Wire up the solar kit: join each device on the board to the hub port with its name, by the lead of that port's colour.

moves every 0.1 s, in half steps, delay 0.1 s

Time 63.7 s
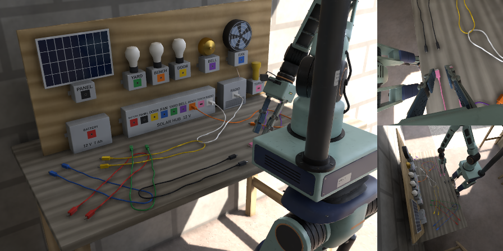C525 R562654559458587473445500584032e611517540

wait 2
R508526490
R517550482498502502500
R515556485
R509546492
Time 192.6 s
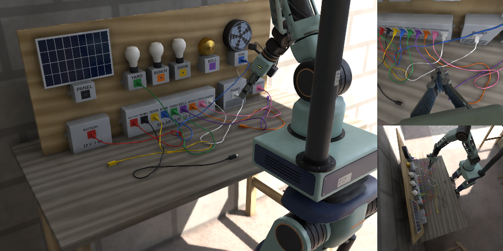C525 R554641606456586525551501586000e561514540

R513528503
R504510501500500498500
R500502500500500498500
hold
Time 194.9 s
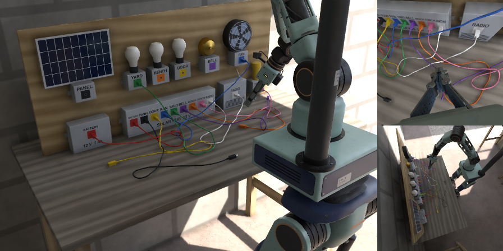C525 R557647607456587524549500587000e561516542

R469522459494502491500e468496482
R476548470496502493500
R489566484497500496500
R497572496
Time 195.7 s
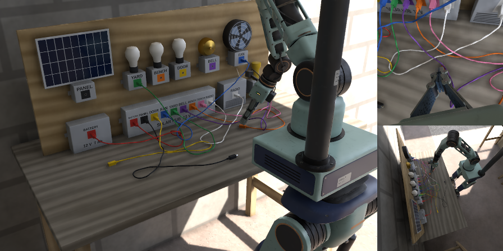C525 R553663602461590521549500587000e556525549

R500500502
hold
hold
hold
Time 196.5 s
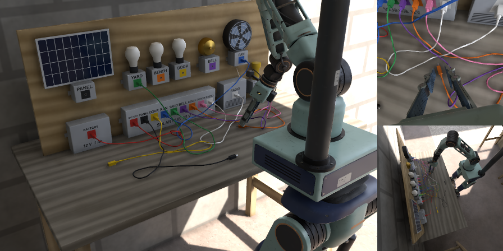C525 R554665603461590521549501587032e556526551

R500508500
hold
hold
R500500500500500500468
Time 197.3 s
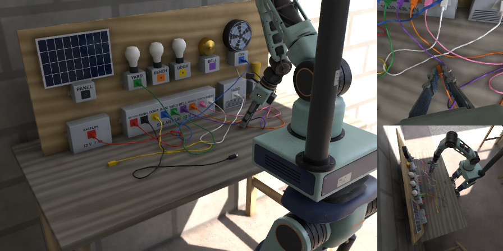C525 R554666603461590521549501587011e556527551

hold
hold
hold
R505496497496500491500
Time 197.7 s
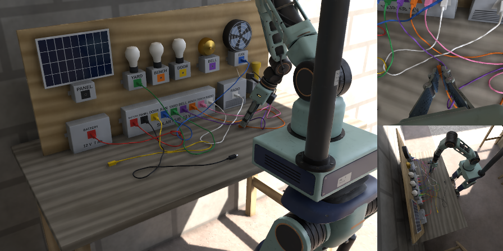C525 R554666603461590521549501587011e556527551

R509492494491500484500
R511488494487500478500
R513488493485500477500
R511480496487500478500
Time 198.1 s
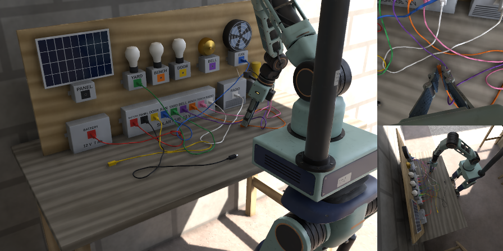C525 R556664602473595515549500587011e549525546

R507472496491500484500
R500466500499500496500e489484476
R495464503506500511500e517474484
R493464504510500518500
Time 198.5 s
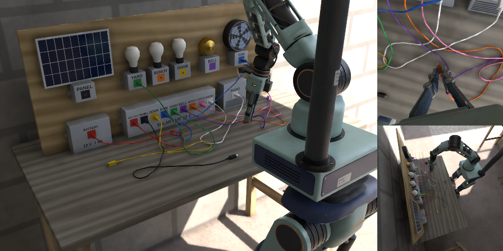C525 R557659602482598510549500587011e545524542

R491464506510500518500
R491464506509500516500
R491460504509500514500
R496452499504502507500
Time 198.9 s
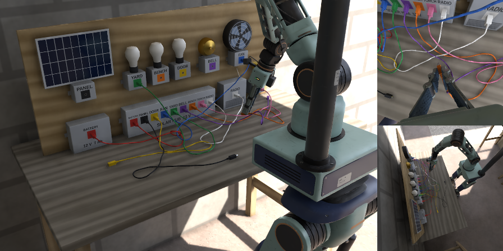C525 R555650603468593518549500587011e554515539

R497442496497504496500
R494436491491506487500
R490434490488508482500e467478439
R473436489491510486500e468482441
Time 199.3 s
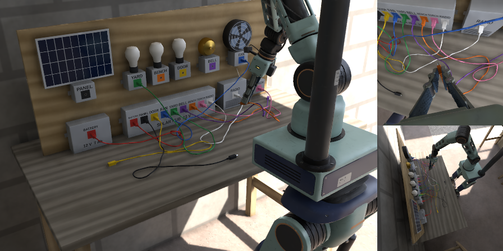C525 R553636601472594517552500585011e552509527

R457444488494512493500e476482444
R445452489498512498500
R436458488501512504500
R431464490505512505500
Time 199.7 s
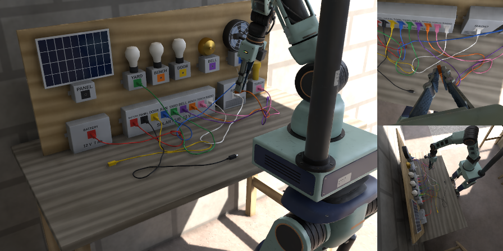C525 R544625599478596516560500580011e549505515

R431466492506512507500
R429468492506512509500
R429468492508512509500
R429468490508512509500e498490460
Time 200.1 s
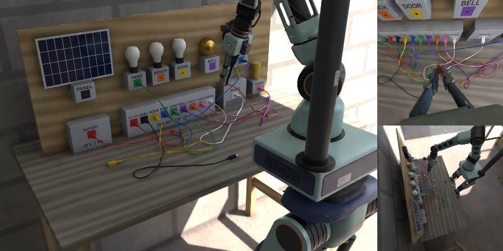C525 R528617597474594523567500574011e550502506

R429466490508512509500e494494462
R429468492507510507500
R429468492507510507500
R429468492508512509500
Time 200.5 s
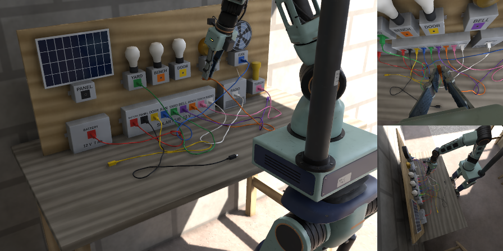C525 R513610594472591531573500568011e549501498

R429468494508512509500
R431470500507512507500
R427470505507512505500e458518472
R421470512507512505500
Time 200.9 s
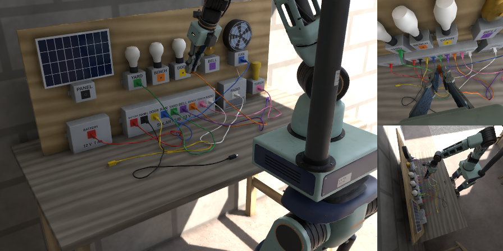C525 R497603593470587538579500561011e543503492

R416470517505510505500
R429476525505508503500
R449484523502506502500
R474492513
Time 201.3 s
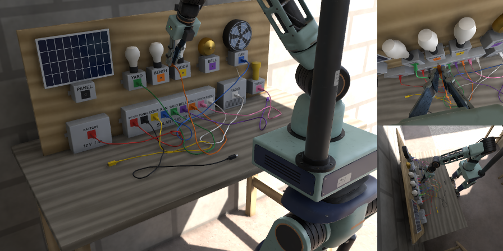C525 R481597597472585543583500555011e532509490

R491496506
hold
hold
hold
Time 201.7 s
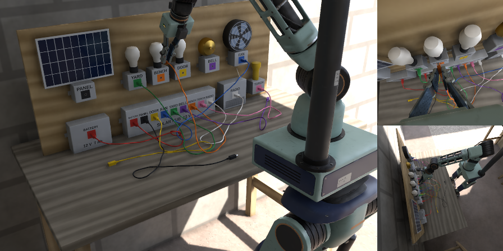C525 R478596598471585544584500555011e531510491

hold
hold
hold
R500520500
R500540500
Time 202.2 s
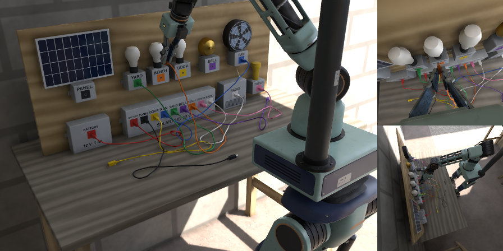C525 R478598598471585544584500555011e531510491

R500556502502500500500
R502560500e484514511
R502556500
R500542500
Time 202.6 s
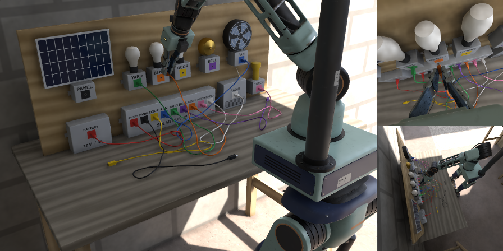C525 R478610598471585544584500555011e528512494

R500528502
R497514505
R494504509
R492500510
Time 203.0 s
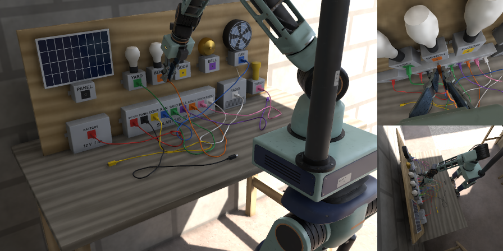C525 R478614600471585544584500555011e526514496

R492500512
R491500516
R489500518
R489500518
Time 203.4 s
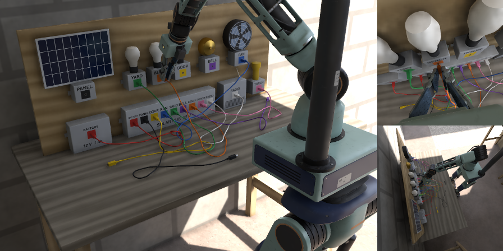C525 R476614602472585544584500555011e525516498

R486498521502502502500
R484500524
R488500521
R488500521
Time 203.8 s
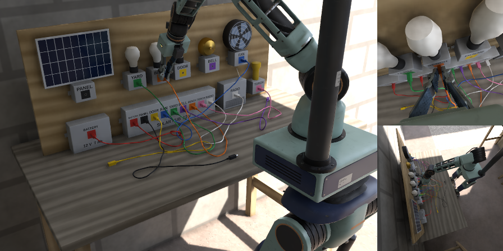C525 R475614604473586543584500554011e523518499

hold
hold
R496500509
R500500502505500503521
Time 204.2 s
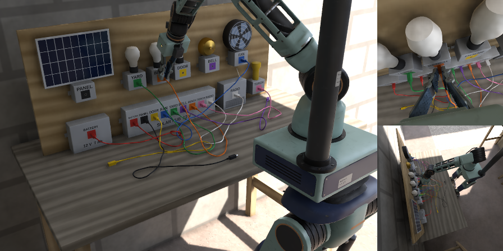C525 R475614604472586543584500554011e523517499

R502500500
hold
hold
hold
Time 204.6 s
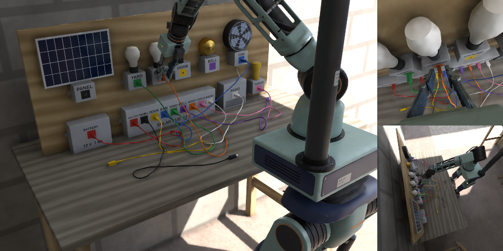C525 R475614604471585544584500554032e524516499

hold
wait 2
R506482480500496500500
R508464458500488500468
R490466433500470500500e548458474
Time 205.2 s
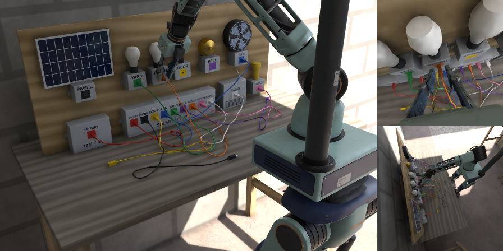C525 R476612601470585544583500556032e529512496

R465484417500452498500
R442502418500440498500
R436512427498436498500
R431514430498436498500
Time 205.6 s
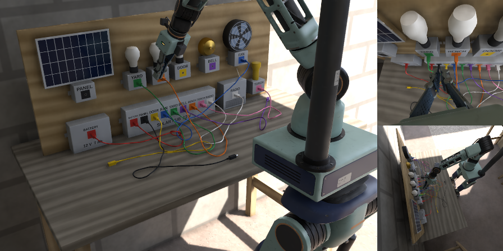C525 R468609584457585530557499582000e537506498

R429516431498436500500e494510530
R431520430500434500500e482518530
R433528432500436500500e472526532
R433538432498436498500e462534534
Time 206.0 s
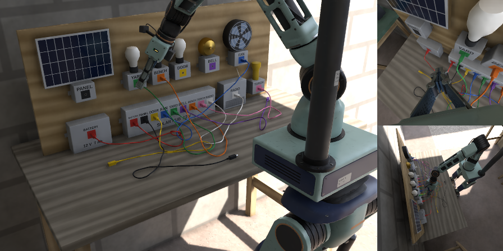C525 R453613568449586507511499599000e534510504

R435550432498436498500e452546536
R439564439500442500500
R446580444500448500500
R456590454500456500500
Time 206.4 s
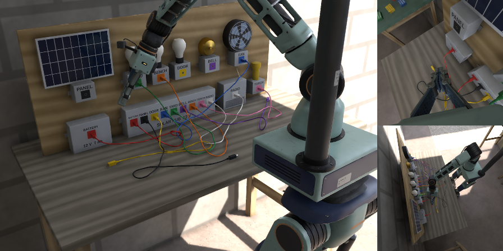C525 R439626554453587483466500594000e522521511

R464596464500466502500
R474580475500476502500
R485558485500486500500e472542512
R494528491500494500500e484522501
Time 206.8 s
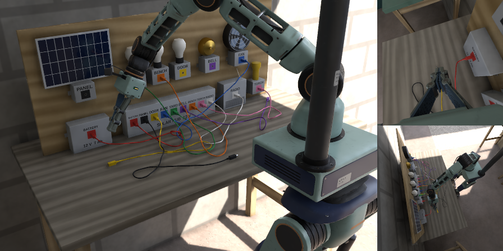C525 R432644546459587472445500583000e514534517

R497510496
hold
hold
hold
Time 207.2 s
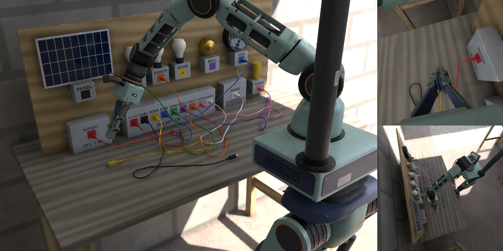C525 R432647546459587472443500582000e513535517

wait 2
R502524491500500502532
R505550483
R506568478498498500500
R504568479
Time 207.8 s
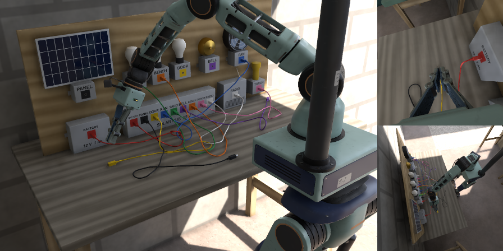C525 R432654543458586472443500582015e512538518

R503558485
R502544491500500502500e489524506
R502528498
R500516500
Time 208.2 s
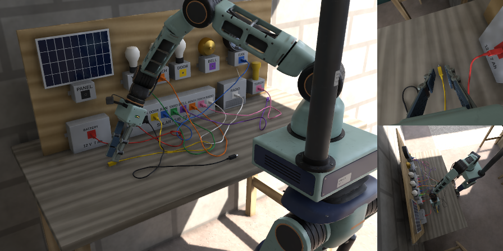C525 R433666540458586471443500582032e510543520

R498506500
hold
R500500500
R502500500500500500468
